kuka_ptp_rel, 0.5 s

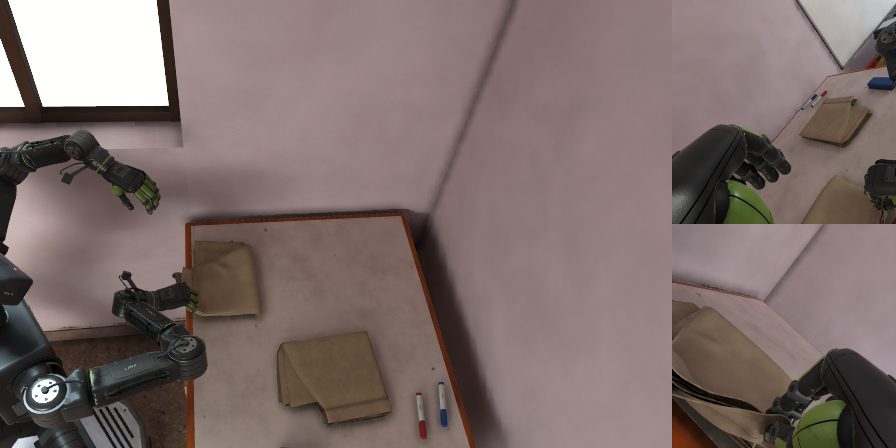R joints 88 19 -108 118 21 -103 115, 495 -47 74, 45 -10 -89, 87 -19 46, 0, tips 18 39 125, 23 53 127, 8 50 126, -12 47 122, -28 49 109. L joints 109 52 -70 100 115 -64 -5, 460 115 381, 16 -30 -94, -46 82 -35, 55, tips 15 -12 125, 21 -81 126, 4 -82 125, -12 -82 122, -28 -84 109. Torso joints 349. Base. Camera 63 -943 1673, 48 42 -77, 76 -64 13

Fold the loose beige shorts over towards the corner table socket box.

R: PTP_REL {A1 0.29, A2 -10.30, A3 -11.31, A4 -3.86, A5 -2.71, A6 -10.99, A7 13.79}
L: PTP_REL {A1 -0.04, A2 0.06, A3 0.01, A4 0.04, A5 0.01, A6 0.02, A7 -0.02}
L: GRIP(54.6)
